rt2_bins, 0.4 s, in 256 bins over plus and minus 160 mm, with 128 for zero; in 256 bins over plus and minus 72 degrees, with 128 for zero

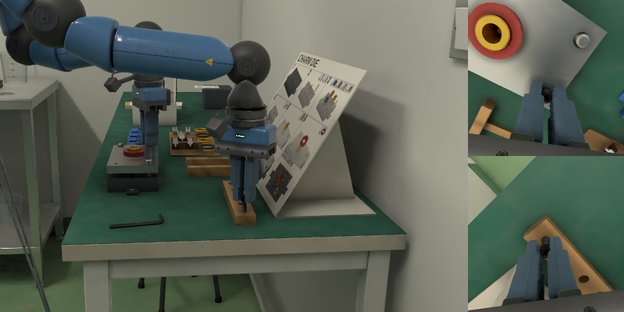R 622 -294 52, 1 0 -100, -87 49 0, 11. L 451 27 72, 0 0 -100, -36 93 0, 12. Base. Camera 489 -1188 361, 12 96 -26, 99 -12 2

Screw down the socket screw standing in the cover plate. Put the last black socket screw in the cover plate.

0 126 130 154 128 128 139 255 128 128 128 128 128 128 255 128 128 128
